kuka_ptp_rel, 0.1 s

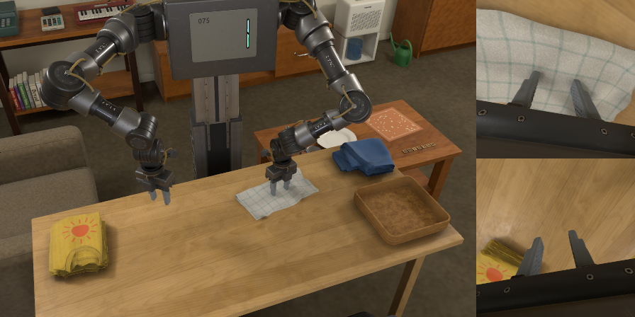R joints 91 38 -125 113 -55 -8 18, 426 -266 982, -5 7 -100, 61 80 2, 40. L joints 55 23 -121 105 -52 -42 8, 280 176 799, 0 0 -100, -37 93 0, 50. Torso joints 922. Base. Camera 1520 -247 2037, -75 16 -64, 21 98 0

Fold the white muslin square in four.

L: PTP_REL {A1 -0.11, A2 -0.01, A3 -0.02, A4 -0.23, A5 0.22, A6 0.02, A7 -0.26}
